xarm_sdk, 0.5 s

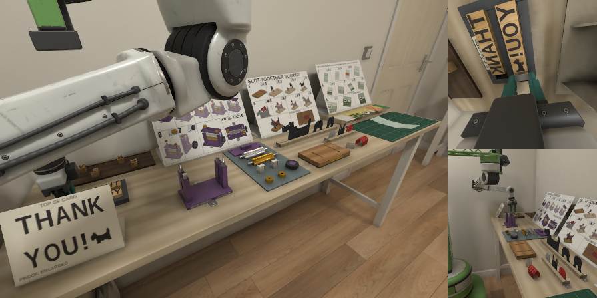R 604 314 45, 12 -1 -99, -99 7 -12, 28. Base. Camera 9 172 414, 76 -46 -46, -54 -84 -4
arm.set_servo_cartesian([604.5, 314.4, 45.0, -173.2, 0.0, -93.9])
arm.set_gripper_position(254)
base.move(0.0, 0.0, 0.0)

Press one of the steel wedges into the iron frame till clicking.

arm.set_servo_cartesian([608.4, 314.5, 33.6, -179.8, 0.1, -93.9])
arm.set_gripper_position(179)
base.move(-0.1, 0.0, 0.0)
